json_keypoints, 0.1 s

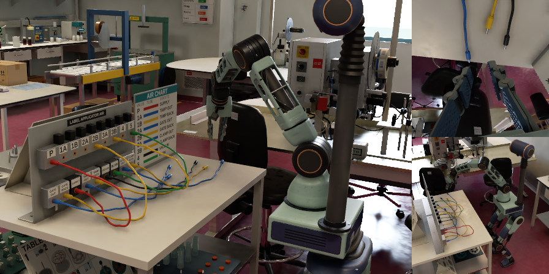R 520 -371 144, 24 -41 -88, 87 49 0, 30. Base. Camera -333 1477 678, 42 -87 -26, -89 -44 3
{"arm": {"points": [491.6, -321.8, 250.3, 498.0, -383.1, 144.4, 541.6, -358.6, 144.6]}, "base": [0.0, 0.0, 0.000]}

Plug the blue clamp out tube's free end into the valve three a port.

{"arm": {"points": [487.2, -345.9, 201.2, 485.4, -408.1, 95.6, 531.6, -389.1, 95.4]}}
